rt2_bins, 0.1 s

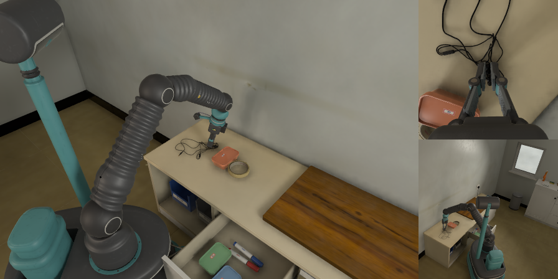R 409 488 426, -26 8 -96, 28 96 0, 8. Camera 399 -596 1282, 0 79 -61, 100 -4 -4

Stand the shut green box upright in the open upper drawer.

0 129 129 128 129 132 117 254
